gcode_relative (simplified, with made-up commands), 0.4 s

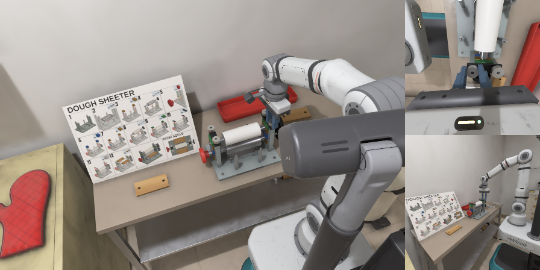R 409 18 924, 0 0 -100, 99 13 0, 24. Base. Camera -227 367 1697, 65 -11 -75, -28 -95 -10

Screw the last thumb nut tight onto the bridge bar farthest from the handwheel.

G91 G1 X0.0 Y0.0 Z0.0 A-0.2 B0.0 C-48.0 S0.0
